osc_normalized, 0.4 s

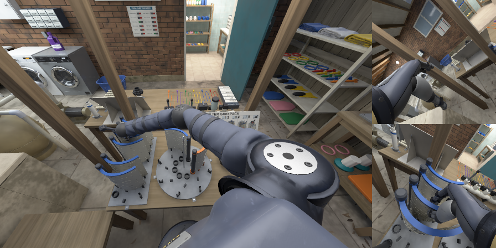R 715 -85 968, 15 21 -96, 80 -59 0, 11, tips 15 29 124, 24 54 126, 7 57 125, -10 41 66, -21 39 60. L 749 289 1282, 50 -4 -87, -75 49 -45, 96, tips 15 12 123, 21 -106 124, 4 -106 125, -13 -107 122, -28 -104 102. Base. Head -40 46. Camera 112 -52 1592, 53 -45 -72, -64 -77 0

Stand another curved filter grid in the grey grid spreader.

[0.001, -0.001, 0.212, 0.000, 0.000, 0.000, 1.00, 0.055, 0.352, -0.245, -0.042, -0.159, -0.105, -0.019, -0.190, -0.122, 0.000, 0.000, -0.027, 0.002, 0.000, -0.016, 0.000, 0.000, 0.000, 0.000, 0.000, 0.000, -1.00, 0.000, 0.000, 0.000, 0.000, 0.000, 0.000, 0.000, 0.000, 0.000, 0.000, 0.000, 0.000, 0.000, 0.000, 0.000, 0.000, 0.000, 0.000, 0.000, 0.000]
